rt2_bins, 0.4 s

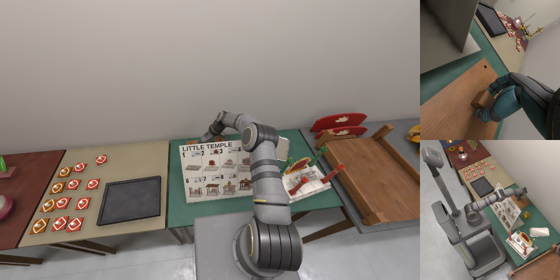R 577 99 37, 11 -10 -99, -7 99 -11, 40, tips 13 13 105, 18 66 106, 4 65 105. Base. Camera 16 150 789, 62 -7 -78, -12 -99 0

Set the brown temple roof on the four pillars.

0 128 128 127 128 128 128 166 128 132 128 128 122 128 128 126 128 128 128 128
